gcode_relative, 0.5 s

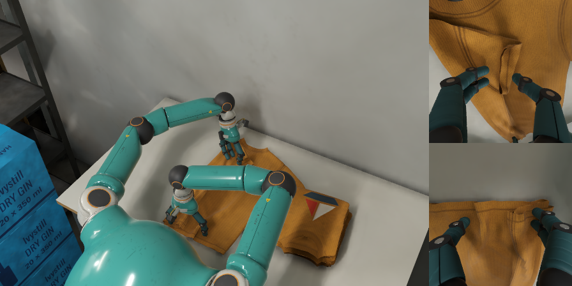R 316 111 20, 0 -1 -100, -13 99 -1, 108, tips 0 -63 146, 12 62 147, -12 62 147. L 633 150 42, -6 -20 -98, -32 -92 21, 39, tips 0 29 145, 12 -27 146, -12 -28 146. Camera -362 -589 1327, 55 46 -70, 60 -80 -5

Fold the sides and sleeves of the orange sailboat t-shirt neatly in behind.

T1 G91 G1 X0.0 Y0.0 Z0.0 A0.0 B0.0 C0.0 S107.6
T1 M100 (index) 0.0 0.3 -1.3
T2 G91 G1 X-3.8 Y-12.3 Z-10.8 A1.9 B-0.6 C0.0 S39.2
